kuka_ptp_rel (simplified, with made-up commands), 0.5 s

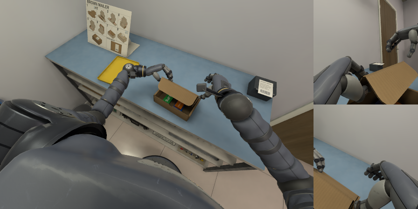R joints 37 27 -54 127 7 -82 70, 499 -16 1022, 28 32 -90, 95 1 30, 70, tips 15 5 125, 21 89 125, 4 89 125, -13 90 122, -28 92 108. L joints 15 24 -2 82 106 -67 -47, 537 159 950, 1 -83 -55, -68 40 -62, 2, tips 16 -33 123, 21 -52 125, 5 -50 124, -13 -46 122, -27 -49 109. Torso joints 757. Base. Head 26 60. Camera 109 28 1451, 45 22 -87, 44 -90 0

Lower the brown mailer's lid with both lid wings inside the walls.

R: PTP_REL {A1 4.34, A2 -23.23, A3 -11.22, A4 -18.02, A5 -11.48, A6 -18.30, A7 4.33}
R: GRIP(70.5)
L: PTP_REL {A1 -0.01, A2 -0.07, A3 -0.08, A4 0.00, A5 -0.09, A6 0.08, A7 -0.04}
L: GRIP(0.0)
L: SET_thumb({thumb_x 0.7, thumb_y 0.0, thumb_z 1.0})
L: SET_index({index_x 0.0, index_y -0.5, index_z 1.6})
L: SET_middle({middle_x 0.8, middle_y 1.1, middle_z -0.1})
